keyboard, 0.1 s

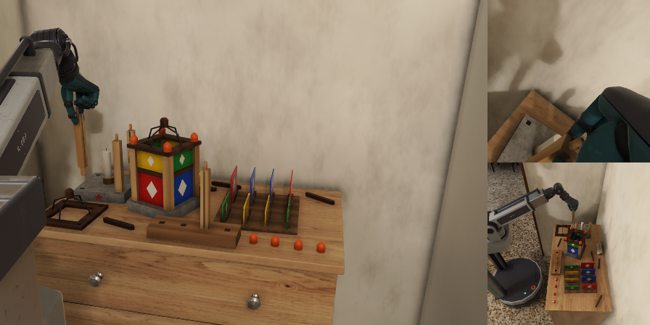R -433 299 1193, -1 100 0, 22 0 97, 0, tips 15 33 122, 16 63 122, 7 33 70, -8 28 64, -17 31 56. Base. Camera 1492, 1 33 95, 100 -3 0

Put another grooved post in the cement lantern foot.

> a4 f12 w6 q2
